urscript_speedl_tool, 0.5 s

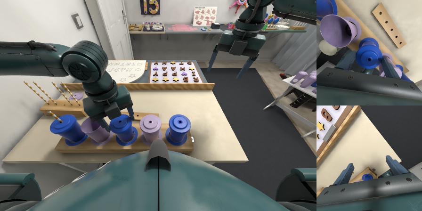R 249 211 362, -1 100 1, 86 1 -50, 94. L -130 304 199, 3 100 1, 86 -3 51, 74. Base. Head 0 48. Camera 1295, 0 74 67, 100 0 0

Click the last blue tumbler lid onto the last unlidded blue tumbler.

speedl(in_tool([0.000, 0.000, 0.000, 0.00, 0.00, 0.00]), a=5) # right
rq_move(36) # right
speedl(in_tool([0.000, 0.000, 0.003, 0.00, 0.00, 0.00]), a=5) # left
rq_move(37) # left
set_base([0.000, 0.000, 0.000])
set_head([0.00, 0.00])
